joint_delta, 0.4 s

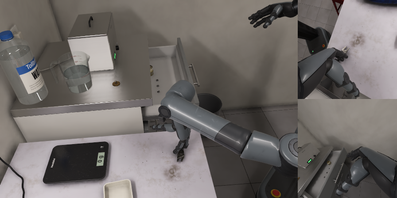R joints 73 70 -33 135 -117 88 -37, 461 -29 298, 46 70 -54, 75 -63 -18, 96, tips 17 -13 122, 29 106 124, 6 107 125, -18 107 121. L joints 4 78 7 82 -103 93 6, 496 549 54, 65 16 -74, 72 19 67, 96, tips 17 13 122, 29 -106 123, 6 -108 124, -18 -107 121. Torso joints 485. Camera 66 1024 768, 56 -53 -63, -73 -68 -8

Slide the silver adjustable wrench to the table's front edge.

R502499500499500502500500 L417505560552533495297500t500500500i500500500m500495499r500500500 T499
